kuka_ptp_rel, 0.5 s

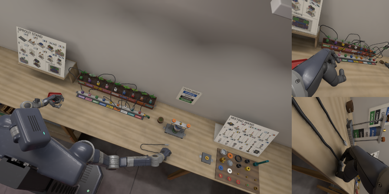R joints 70 35 -2 53 34 -46 -94, 362 -744 1, 0 -59 -80, 100 0 0, 5, tips 17 33 106, 18 61 108, 6 44 74, -10 41 66, -21 39 60. L joints 35 -1 -1 123 60 -90 14, 405 173 205, 15 -83 -53, -98 -17 0, 12, tips 18 -28 106, 17 -67 108, 6 -43 74, -10 -40 66, -22 -39 60. Torso joints 568. Base. Camera -71 -465 1471, 53 4 -85, 31 -94 15

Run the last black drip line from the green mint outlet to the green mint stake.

R: PTP_REL {A1 0.02, A2 0.10, A3 0.02, A4 -0.29, A5 0.12, A6 0.13, A7 -0.19}
R: GRIP(0.0)
R: SET_thumb({thumb_x 1.9, thumb_y 13.2, thumb_z -6.7})
R: SET_index({index_x 3.6, index_y -13.1, index_z -7.7})
R: SET_middle({middle_x 0.1, middle_y -0.1, middle_z -3.2})
R: SET_ring({ring_x 0.1, ring_y 0.0, ring_z -2.2})
R: SET_little({little_x 0.8, little_y 0.0, little_z -3.3})
